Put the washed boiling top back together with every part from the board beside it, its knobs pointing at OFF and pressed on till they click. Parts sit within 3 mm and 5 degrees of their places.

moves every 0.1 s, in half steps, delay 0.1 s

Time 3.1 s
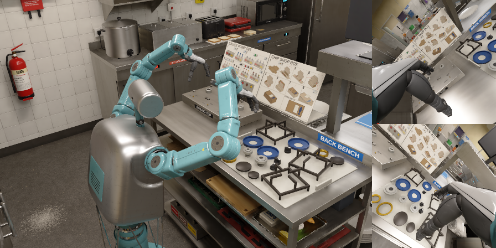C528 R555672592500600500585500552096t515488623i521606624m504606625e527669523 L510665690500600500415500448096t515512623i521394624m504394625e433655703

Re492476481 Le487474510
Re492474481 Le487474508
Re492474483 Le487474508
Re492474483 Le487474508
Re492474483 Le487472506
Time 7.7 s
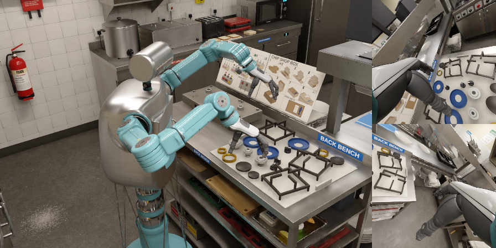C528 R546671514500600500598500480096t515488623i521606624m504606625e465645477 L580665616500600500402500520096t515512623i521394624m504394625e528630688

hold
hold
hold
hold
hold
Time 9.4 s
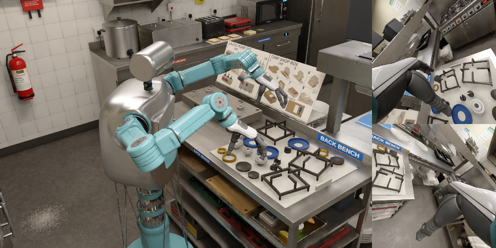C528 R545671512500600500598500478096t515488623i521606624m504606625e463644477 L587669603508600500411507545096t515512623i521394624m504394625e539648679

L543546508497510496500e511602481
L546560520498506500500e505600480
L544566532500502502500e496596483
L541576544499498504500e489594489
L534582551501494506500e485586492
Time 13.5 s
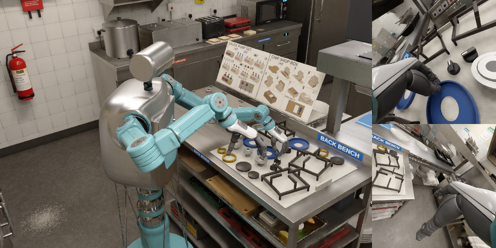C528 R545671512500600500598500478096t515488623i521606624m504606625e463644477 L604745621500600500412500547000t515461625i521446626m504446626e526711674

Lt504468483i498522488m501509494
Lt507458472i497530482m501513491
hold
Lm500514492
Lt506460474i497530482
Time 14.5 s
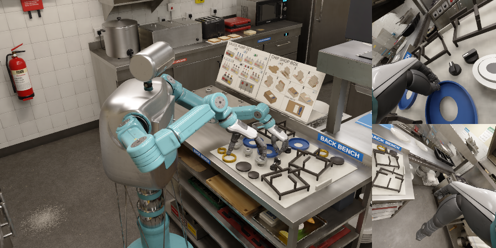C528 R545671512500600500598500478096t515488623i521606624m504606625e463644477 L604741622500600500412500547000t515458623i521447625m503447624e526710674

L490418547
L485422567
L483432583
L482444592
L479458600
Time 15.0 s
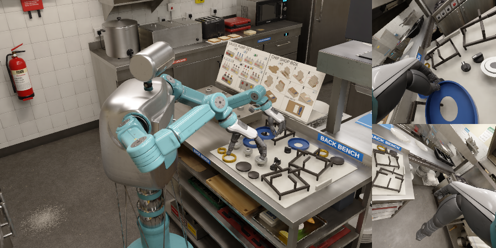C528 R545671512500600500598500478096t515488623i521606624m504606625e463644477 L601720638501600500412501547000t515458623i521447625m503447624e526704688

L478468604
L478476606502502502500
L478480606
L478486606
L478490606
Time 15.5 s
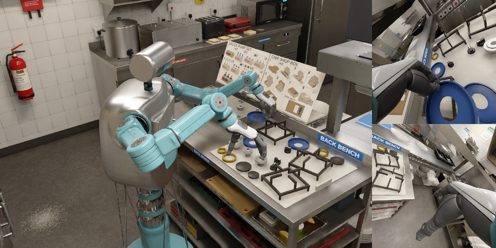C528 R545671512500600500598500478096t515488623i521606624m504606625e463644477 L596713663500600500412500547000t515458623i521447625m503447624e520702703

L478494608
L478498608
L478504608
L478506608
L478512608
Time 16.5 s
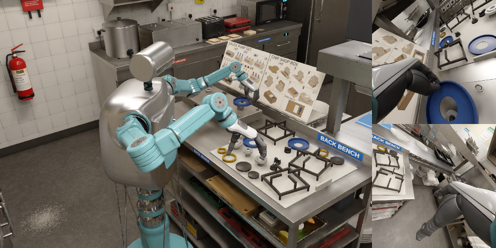C528 R545671512500600500598500478096t515488623i521606624m504606625e463644477 L584717717500600500412500548000t515458623i521447625m503447624e499695725

L498516514
L499506504
hold
hold
L498506498500500502500
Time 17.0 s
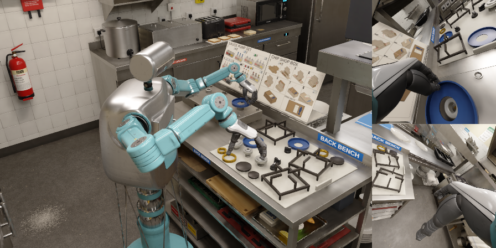C528 R545671512500600500598500478096t515488623i521606624m504606625e463644477 L583721722500600500412500547000t515458623i521447625m503447624e498696725

L499514496498500504500
L499524496
L498528498
L498528500
L500524500
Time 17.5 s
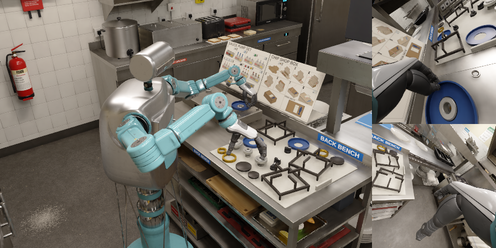C528 R545671512500600500598500478096t515488623i521606624m504606625e463644477 L583726721498600499412499547000t515458623i521447625m503447624e497698725

L500518500
L500512500t505468483i498524488m502511494
Lt501489496i499508497m501504498
Lt500501500i500499500m499500500
L500498500i500499500m498499500
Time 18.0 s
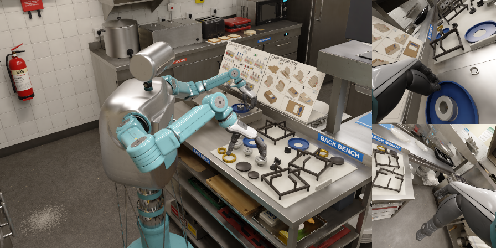C528 R545671512500600500598500478096t515488623i521606624m504606625e463644477 L583729721499600499412499547000t515460624i521446626m504447625e497699724

Lt500501499i500498500m499498500
Lt500501499i500498499m500497499
L500498500t500505500i500495500m500494500
Lt500508501i500493500m500493501
Lt501506501i500495500m500495501
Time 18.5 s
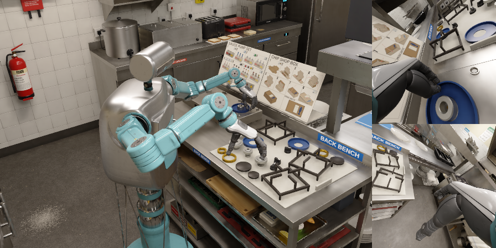C528 R545671512500600500598500478096t515488623i521606624m504606625e463644477 L583729721498600499412499547007t514464624i521442625m503442624e497699724

hold
L500490498
L501474496m501500500
L501464478500504500500t500502500i500498500m501499500
L501464444500512500500
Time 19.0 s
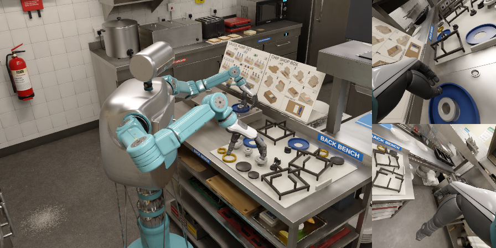C528 R545671512500600500598500478096t515488623i521606624m504606625e463644477 L583725720498600499412499548015t515468624i521438625m504438625e497698724

L503470414500516500500m500499500
L503480396500520498500
L504488388501522496500
L503494385500522498500
L503498383500522500500
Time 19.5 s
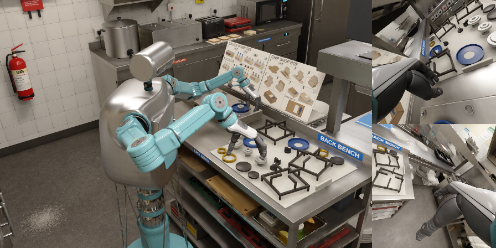C528 R545671512500600500598500478096t515488623i521606624m504606625e463644477 L584720696500600501421500561018t515470624i521436625m504437625e501699721

L505502386498522500500
L505508386498522500500
L504514388498522500500
L504522390500522500500
L504532390500522500500
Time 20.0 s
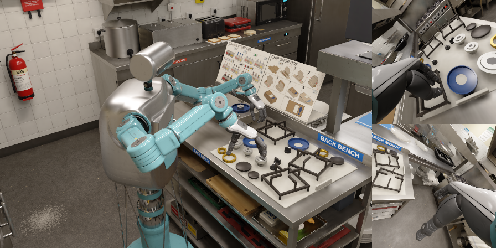C528 R545671512500600500598500478096t515488623i521606624m504606625e463644477 L585722665500600500435500576018t515470624i521436625m504437625e511704711

L505544402498520500500
L502556420498516500500
L501560444498510500500
L500554470500506500500
L500536488
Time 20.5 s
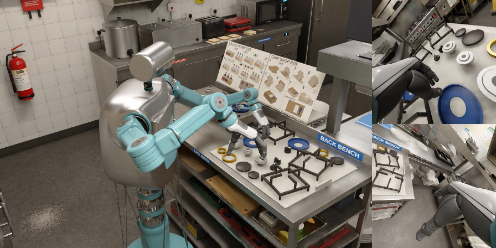C528 R545671512500600500598500478096t515488623i521606624m504606625e463644477 L586735644500600500447500585018t515470624i521436625m504437625e517710698

L500516498
hold
hold
hold
L500510502
L500522502
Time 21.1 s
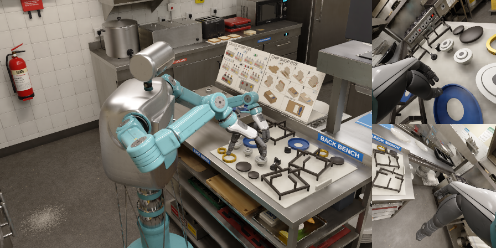C528 R545671512500600500598500478096t515488623i521606624m504606625e463644477 L586738644500600500447500585018t515470624i521436625m504437625e516712697

L500528500498500498500
L500526500t500497500i500502500m500503500
L500520500500500500500t500495500i500504500m500505500
L500514500t500495500i500504500m500505500
Lt500495500i500504500m500505500
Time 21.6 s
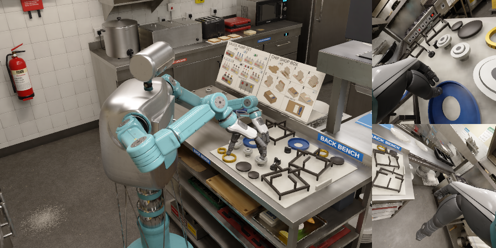C528 R545671512500600500598500478096t515488623i521606624m504606625e463644477 L586744644500600500447500585014t515467624i521438625m504440625e514714697

L500502500t500496500i500504500m500505500
Lt500496500i500504500m500505500
Lt500495500i500505500m500505500
Lt500495500i500505500
Lt500497500i500505500m500500499
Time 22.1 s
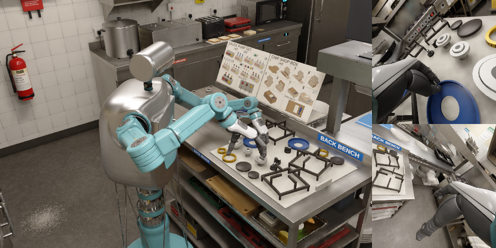C528 R545671512500600500598500478096t515488623i521606624m504606625e463644477 L586745644500600500447500585001t515461625i521444625m504447626e514714697

Lt501490497i500505498m500504498
Lt503473487i499515492m501510495
Lt506460475i498524485m501515492
Lt506458472i497527483m501516490
Lt506459473i496527484m501517490
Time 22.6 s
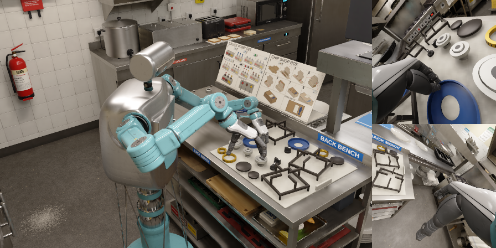C528 R545671512500600500598500478096t515488623i521606624m504606625e463644477 L586745644500600500447500585000t516458624i523447625m505448625e514714697

L500490500
L500470500
L497448510500496500500e507490505
L493430525500490500500
L485426551500482500500m502515491
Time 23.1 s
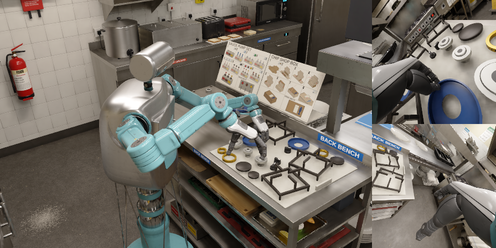C528 R545671512500600500598500478096t515488623i521606624m504606625e463644477 L586739644500600500446500584000t515457624i521447625m503449625e515713697

L476434578500472500500
L470448595500466500500
L469458603500464500500
L466466605500462502500
L466474607502460502500
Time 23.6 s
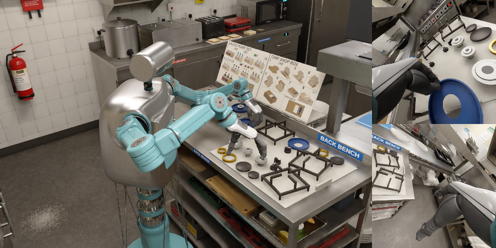C528 R545671512500600500598500478096t515488623i521606624m504606625e463644477 L579723665501600499427501568000t516457624i521447625m505449625e506707712

L466478608502460502500e437486548
L468480609500462500500e437492536
L468482609500462500500e440498527
L466484608502460500500e445502517
L466488608502460502500e452510510
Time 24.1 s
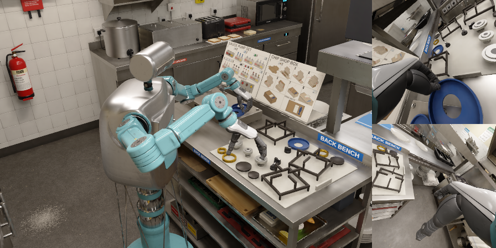C528 R545671512500600500598500478096t515488623i521606624m504606625e463644477 L571717693501600499408501538000t516457624i521447625m505449625e489704724

L466490608502460502500
L467492611502460502500
L467494611502460502500
L466494610500460502500
L466496610500460502500
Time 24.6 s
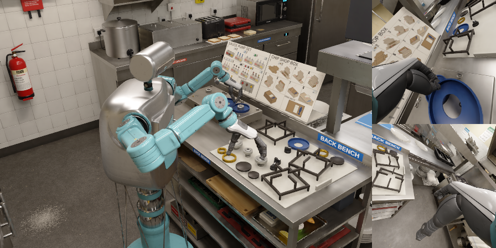C528 R545671512500600500598500478096t515488623i521606624m504606625e463644477 L561714725501600500400501499000t516457624i521447625m505449625e477707726

L466498610502460500500
L466500610502460500500
L466502610500460502500
L466502610500458502500
L466502610502458502500
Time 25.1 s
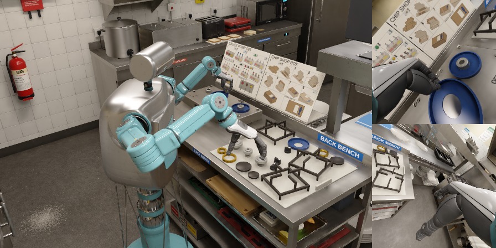C528 R545671512500600500598500478096t515488623i521606624m504606625e463644477 L552713751501600500406501467000t516457624i521447625m505449625e474707726

L467504611502460502500
L468508609502460500500
L466510610500460500500
L466510610500460502500
L466514610502460502500
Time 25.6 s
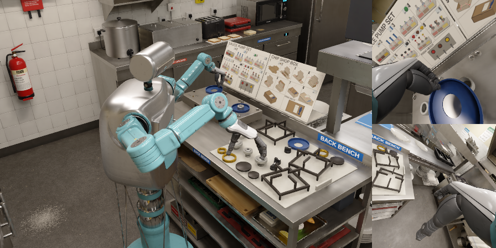C528 R545671512500600500598500478096t515488623i521606624m504606625e463644477 L544714780501600500424501435000t516457624i521447625m505449625e474702729

L468518605502462500500
L470520595502464500500
L476522578502472502500
L483526554502480502500
L490524529500488502500
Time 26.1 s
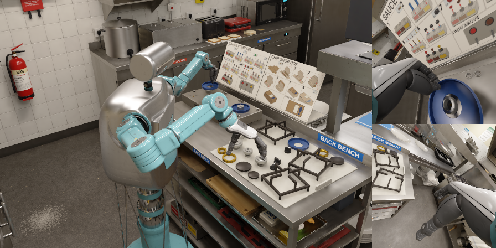C528 R545671512500600500598500478096t515488623i521606624m504606625e463644477 L536717806501600500449501414000t516457624i521447625m505449625e479693733

L496514512
hold
hold
hold
L498502500500500500500
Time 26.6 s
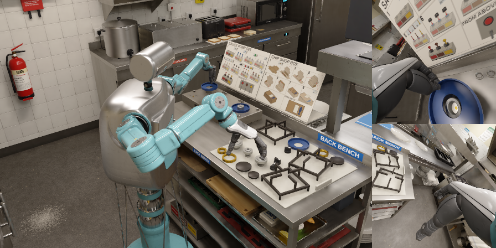C528 R545671512500600500598500478096t515488623i521606624m504606625e463644477 L534720810500600501453500412000t516457624i521447625m505449625e480691733

L498502500
L496510501494500501500
L493518505490500503500
L493524505
L498528502
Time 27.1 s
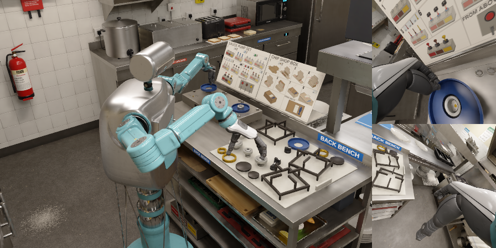C528 R545671512500600500598500478096t515488623i521606624m504606625e463644477 L533724810499600496453496412000t516457624i521447625m505449625e481690734

L500530500498500500500
L500526498
L500518500
L500512500t505467482i498522489m500511494
Lt501488496i499508497m500504498
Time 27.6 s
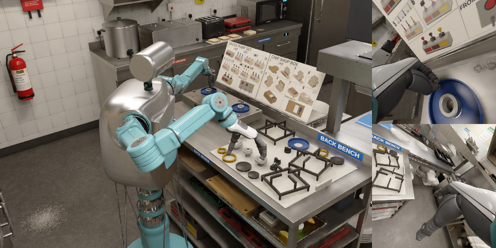C528 R545671512500600500598500478096t515488623i521606624m504606625e463644477 L533729810499600495453495412000t516457624i521447625m505449625e481692733

L500502500t500501500i500499500m500499500
L500500500t500501500i500499500m500499500
Lt500501500i500498500m500498500
Lt500501499i500498499m500498499
Lt500506499i500494500m500494500
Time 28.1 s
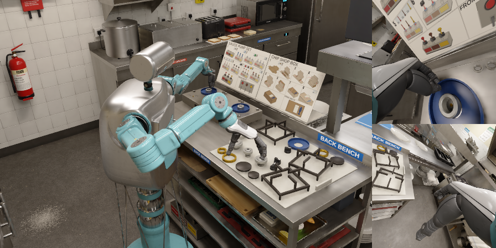C528 R545671512500600500598500478096t515488623i521606624m504606625e463644477 L533729810499600495453495412000t516461624i521444625m505446625e482692733

Lt499509499i500492500m499492500
Lt499507501i500494501
Li500499500
L500490500i500501500
L500472500
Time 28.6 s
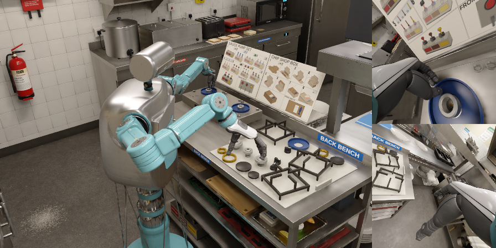C528 R545671512500600500598500478096t515488623i521606624m504606625e463644477 L533729810499600495453495412016t515469625i521438625m504438625e482692733

L504458484500506500500t500505500i500495500m500494500
L510454457500514500500t500511499i500489500m500489500e478514499
L515462427502524498500t500515499i500484500m500485500
L520474406506532497500t500517500i500483500m500483500
L522486392508536497500t500517500i500483500m500483500
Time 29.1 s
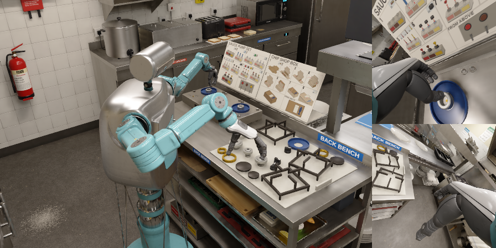C528 R545671512500600500598500478096t515488623i521606624m504606625e463644477 L536719800499600497443497418041t515481624i521425625m504425625e478695732

L525494388504538499500
L527496388498540500500
L527498388498540500500
L525502388498538500500e484526484
L525504386498538500500
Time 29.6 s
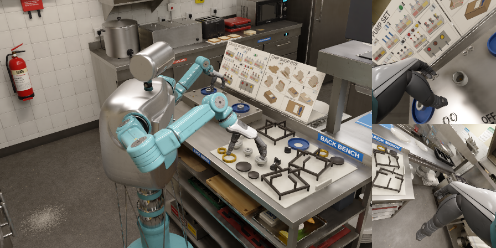C528 R545671512500600500598500478096t515488623i521606624m504606625e463644477 L542718771500600501418501442069t515495624i521411625m504411625e471708726

L527504388498538500500
L527502388498540500500
L527504388496540501500
L527506388496538499500
L527506388498538500500
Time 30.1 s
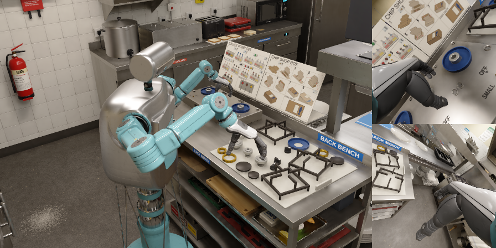C528 R545671512500600500598500478096t515488623i521606624m504606625e463644477 L549718742500600501404500474069t515495624i521411625m504411625e470713722

L527506387498538500500
L527506388498538500500
L527506388498538500500
L526508390498538500500
L526508390498538500500
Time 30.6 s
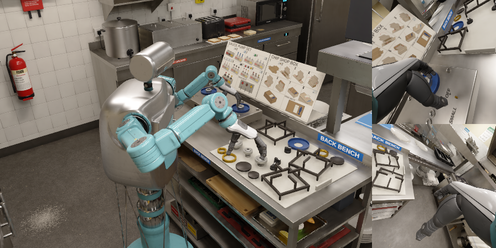C528 R545671512500600500598500478096t515488623i521606624m504606625e463644477 L555720712500600500400500508069t515495624i521411625m504411625e473714721

L526508390498538500500
L527508388498538500500
L526508390498538500500
L526508390498538500500
L526510390498538500500
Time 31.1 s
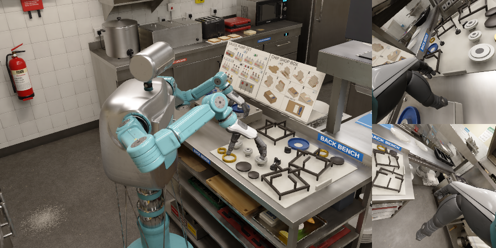C528 R545671512500600500598500478096t515488623i521606624m504606625e463644477 L562722683499600500409499541069t515495624i521411625m504411625e484712720

L526510390498538500500e565504464
L527510388498538498500e569510452
L527510388498538498500e570512445
L526510390498538500500e567510438
L526510390498538500500e565508432
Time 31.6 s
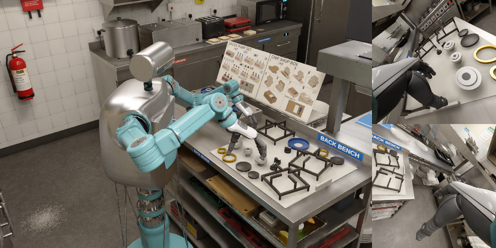C528 R545671512500600500598500478096t515488623i521606624m504606625e463644477 L568725654500600500428500570069t515495624i521411625m504411625e502713711

L526512390498536500500e560506427
L526514390500536500500e556502423
L526512392500538498500e553496420
L524514392498538498500
L524514396498534500500
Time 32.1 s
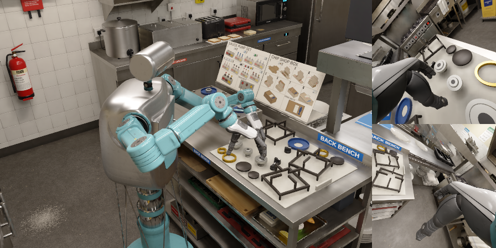C528 R545671512500600500598500478096t515488623i521606624m504606625e463644477 L575728625499600500456499590069t515495624i521411625m504411625e518713691

L520516406500530500500
L516514423498526500500
L513514445498520498500
L508510469498512498500
L504506486
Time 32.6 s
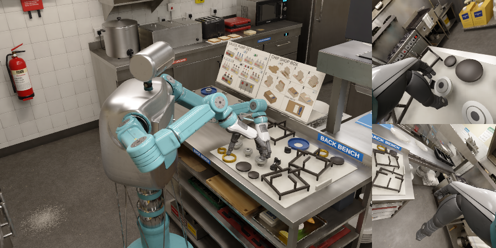C528 R545671512500600500598500478096t515488623i521606624m504606625e463644477 L580732605500600500479500598069t515495624i521411625m504411625e527709673

L500502498500500500500
hold
hold
L496510499
L494522499
L496528501
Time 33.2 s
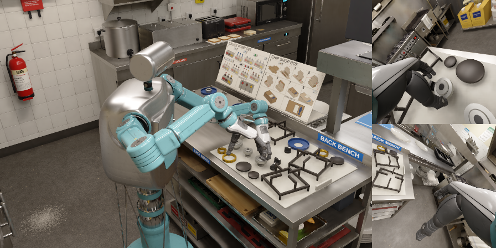C528 R545671512500600500598500478096t515488623i521606624m504606625e463644477 L580733604500600500480500598069t515495624i521411625m504411625e527710671

L498526502500500498500t500495500i500503500m500503500
L500522500t500490500i500509500m500508500
L500516500t500488500i500513500m500512500
L500508500t500498500i500501500m500501500
Lt501491500i500504500m500499500
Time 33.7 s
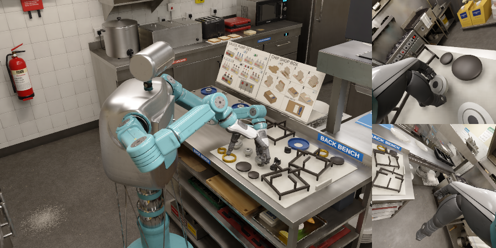C528 R545671512500600500598500478096t515488623i521606624m504606625e463644477 L579739604500600500480500598055t515488624i521418625m504418625e525712672

Lt502482498i499509499m500502499
Lt502476496i499514498m500506499
Li499514498
Lt501476496i500518498m500509499
hold
